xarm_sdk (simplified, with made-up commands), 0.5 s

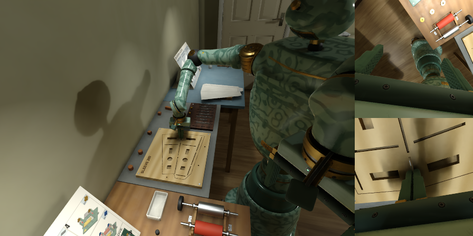R 369 -377 30, 0 0 -100, 83 -55 0, 2. L 451 291 443, 0 0 -100, 0 -100 0, 110. Base. Camera 678 357 762, -30 -74 -60, -90 43 -8
right.set_servo_cartesian([368.7, -377.3, 29.9, 180.0, 0.1, 56.4])
right.set_gripper_position(13)
left.set_servo_cartesian([450.8, 290.8, 443.0, 180.0, 0.0, 0.0])
left.set_gripper_position(850)
base.move(0.0, 0.0, 0.0)

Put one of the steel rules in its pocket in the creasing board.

right.set_servo_cartesian([369.0, -377.3, 29.3, 179.9, 0.0, 56.5])
right.set_gripper_position(106)
left.set_servo_cartesian([450.7, 290.8, 443.1, 180.0, 0.0, 0.0])
base.move(0.1, 0.3, 0.0)
